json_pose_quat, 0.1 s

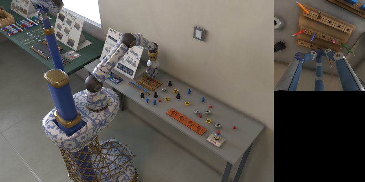R 596 -12 838, 0 0 -100, 19 98 0, 1, tips 0 -8 146, 8 5 146, -8 4 146. Base. Camera -624 -1099 2099, 52 55 -66, 70 -72 -4
{"arm": {"position": [0.596, -0.012, 0.838], "rotation": [0.002, -0.096, -0.995, 0.000], "gripper": 0.001, "thumb": [0.000, -0.008, 0.146], "index": [0.008, 0.005, 0.146], "middle": [-0.008, 0.004, 0.146]}, "base": [0.000, 0.000, 0.000]}

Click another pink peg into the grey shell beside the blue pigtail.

{"arm": {"position": [0.595, -0.011, 0.878], "gripper": 0.000, "thumb": [0.000, 0.002, 0.141], "index": [-0.003, -0.002, 0.138], "middle": [0.004, -0.003, 0.138]}}
